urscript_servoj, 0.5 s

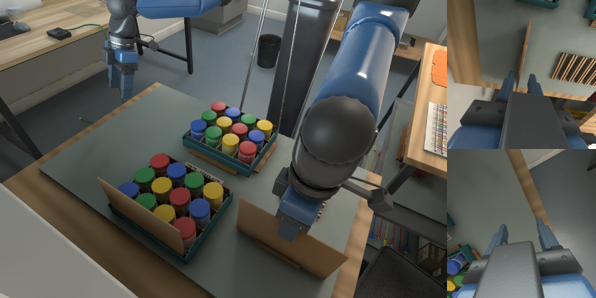R joints 15 4 96 0 -82 0, 511 -332 114, 29 -7 -95, -26 -97 -1, 63. L joints 3 39 48 0 -87 -94, 651 250 135, 0 0 -100, -100 0 0, 31. Torso joints 808. Base. Camera 899 249 546, -59 -34 -73, -53 85 4
servoj([0.2682, 0.0649, 1.6686, 0.0087, -1.4306, -0.0025]) # right
rq_move(85) # right
servoj([0.0598, 0.6814, 0.8322, 0.0006, -1.5156, -1.6338]) # left
rq_move(171) # left
set_torso([0.808])
set_base([0.000, 0.000, 0.0000])

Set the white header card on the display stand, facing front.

servoj([0.0597, 0.6837, 0.8181, 0.0006, -1.5032, -1.6336]) # left
rq_move(255) # left
set_base([0.000, 0.000, -0.0002])
